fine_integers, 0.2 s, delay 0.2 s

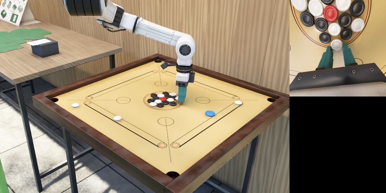R 756 -27 28, 0 0 -100, 84 54 0, 30. Base. Camera -151 -767 626, 60 65 -46, 73 -68 0
75614,-2748,2813,-15085,-27549,-10,3020,0,0,0

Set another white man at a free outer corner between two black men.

75473,-2431,1437,-15060,-27563,-11,4120,2,3,0
